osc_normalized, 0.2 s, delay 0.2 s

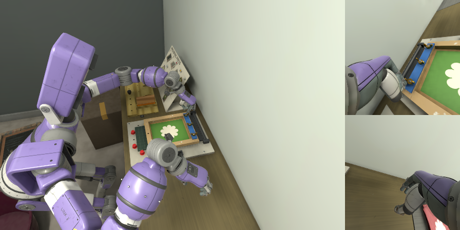R 551 -327 192, 0 0 -100, 91 -41 0, 46, tips 15 17 125, 21 77 126, 4 77 126, -13 77 122. L 678 146 71, 0 -1 -100, -83 56 0, 0, tips 21 -44 80, 18 -45 123, 6 -44 74, -10 -40 66. Base. Camera 412 -585 822, 16 69 -71, 97 -23 0

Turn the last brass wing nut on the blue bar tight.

[0.000, 0.000, 0.000, 0.000, 0.000, 0.000, 0.05, 0.000, 0.000, 0.000, 0.000, 0.000, 0.000, 0.000, 0.000, 0.000, 0.000, 0.000, 0.000, -0.068, -0.051, -0.004, 0.000, 0.006, 0.014, 1.00, 0.000, 0.000, 0.000, -0.006, -0.011, -0.001, 0.000, 0.000, 0.000, 0.000, 0.000, 0.000, 0.000, 0.000, 0.000]
